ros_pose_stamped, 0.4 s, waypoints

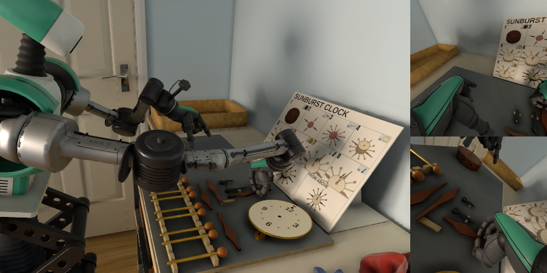R 660 -165 9, -1 0 -100, 1 100 0, 0, tips 17 37 107, 18 56 109, 6 43 74, -10 40 66, -22 39 60. L 535 15 127, 36 -34 -87, -70 -72 -1, 72, tips 15 12 123, 16 -105 124, 6 -43 74, -10 -40 66, -22 -39 59. Base. Camera 276 -822 457, 29 89 -34, 95 -30 3
right_pose: {position: {x: 0.6601, y: -0.1650, z: 0.0086}, orientation: {x: -0.007, y: -1.000, z: 0.002, w: 0.003}}
right_gripper: {position: 0.0000}
right_thumb: {thumb_x: 0.0172, thumb_y: 0.0371, thumb_z: 0.1068}
right_index: {index_x: 0.0184, index_y: 0.0562, index_z: 0.1085}
right_middle: {middle_x: 0.0063, middle_y: 0.0432, middle_z: 0.0743}
right_ring: {ring_x: -0.0099, ring_y: 0.0399, ring_z: 0.0662}
right_little: {little_x: -0.0216, little_y: 0.0389, little_z: 0.0601}
left_pose: {position: {x: 0.5349, y: 0.0154, z: 0.1266}, orientation: {x: 0.895, y: -0.366, z: 0.238, w: 0.092}}
left_gripper: {position: 0.0716}
left_thumb: {thumb_x: 0.0149, thumb_y: 0.0121, thumb_z: 0.1230}
left_index: {index_x: 0.0155, index_y: -0.1055, index_z: 0.1238}
left_middle: {middle_x: 0.0061, middle_y: -0.0434, middle_z: 0.0739}
left_ring: {ring_x: -0.0098, ring_y: -0.0401, ring_z: 0.0655}
left_little: {little_x: -0.0216, little_y: -0.0389, little_z: 0.0593}
base: {forward: 0.0000, left: 0.0000, turn_left: 0.000}

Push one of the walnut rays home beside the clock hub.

right_pose: {position: {x: 0.6601, y: -0.1675, z: 0.0056}, orientation: {x: -0.007, y: -1.000, z: 0.004, w: 0.004}}
right_thumb: {thumb_x: 0.0193, thumb_y: 0.0520, thumb_z: 0.0964}
right_index: {index_x: 0.0215, index_y: 0.0412, index_z: 0.0980}
right_middle: {middle_x: 0.0063, middle_y: 0.0432, middle_z: 0.0713}
right_ring: {ring_x: -0.0099, ring_y: 0.0399, ring_z: 0.0632}
right_little: {little_x: -0.0206, little_y: 0.0389, little_z: 0.0571}
left_pose: {position: {x: 0.5354, y: 0.0149, z: 0.1264}, orientation: {x: 0.895, y: -0.366, z: 0.238, w: 0.092}}
left_thumb: {thumb_x: 0.0145, thumb_y: 0.0121, thumb_z: 0.1232}
left_index: {index_x: 0.0155, index_y: -0.1055, index_z: 0.1240}
left_middle: {middle_x: 0.0061, middle_y: -0.0438, middle_z: 0.0732}
left_ring: {ring_x: -0.0098, ring_y: -0.0401, ring_z: 0.0657}
left_little: {little_x: -0.0214, little_y: -0.0389, little_z: 0.0593}
